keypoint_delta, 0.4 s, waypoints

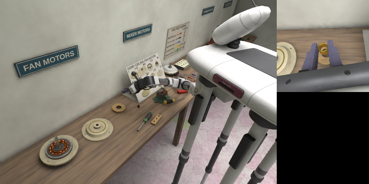R -62 736 1068, -71 60 36, 45 0 89, 21. Base. Camera 919, 3 57 82, 100 -5 0

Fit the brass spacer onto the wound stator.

R404501401496496472468496438 B500500500
